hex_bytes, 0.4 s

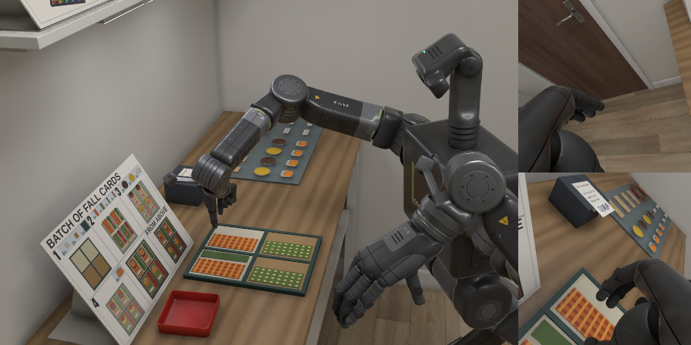R -134 800 1275, 0 100 6, 4 -6 100, 42, tips 15 18 124, 23 75 126, 6 75 125, -10 40 66, -21 39 59. L 157 558 646, 0 100 0, 99 0 17, 96, tips 15 12 123, 21 -106 124, 4 -106 125, -13 -107 122, -28 -104 102. Base. Camera 1725, -1 47 88, 100 3 0

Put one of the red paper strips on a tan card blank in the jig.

8D8A064A8822833473A0A80882F7FA8007F17FA8007EF7F98108008007FC7F3804800800800800800800000800800800800800800800800800800800800800800800800800800
